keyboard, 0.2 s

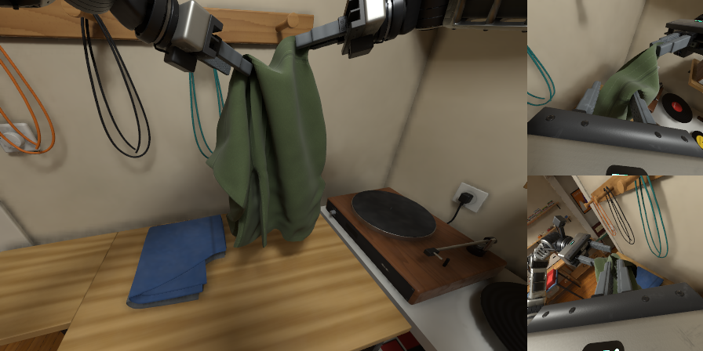R 72 -42 438, -95 25 18, 24 27 93, 9. L -55 -2 415, 63 42 65, 71 0 -70, 51. Base. Head -14 29. Camera 1341, 0 48 88, 100 0 0

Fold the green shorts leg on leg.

R> a1 r8 s2 i3 q1 l1 x4 L> a10 r2 s9 l1 z15
